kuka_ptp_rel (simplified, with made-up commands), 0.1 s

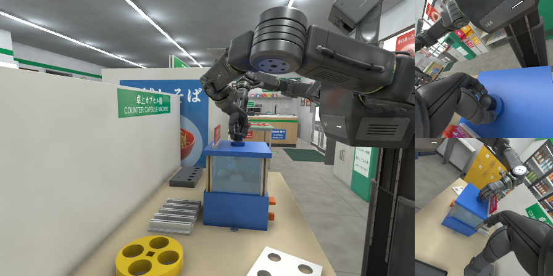R joints 125 77 -112 116 125 -68 -39, 412 -251 1107, 0 0 -100, 26 97 0, 81, tips 13 -11 103, 20 89 104, 5 90 105, -8 33 55, -18 32 50. L joints 105 26 -105 94 140 -69 -77, 424 7 1042, 0 0 -100, 68 74 0, 36, tips 13 -15 105, 18 -64 105, 3 -64 106, -11 -64 102, -23 -66 92. Torso joints 730. Base. Camera 414 775 1142, 15 -98 -14, -99 -15 1

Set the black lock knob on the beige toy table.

R: PTP_REL {A1 0.05, A2 0.04, A3 0.02, A4 0.11, A5 -0.03, A6 -0.01, A7 0.09}
L: PTP_REL {A1 -0.20, A2 -0.23, A3 0.27, A4 -0.25, A5 -0.13, A6 -0.91, A7 -0.96}
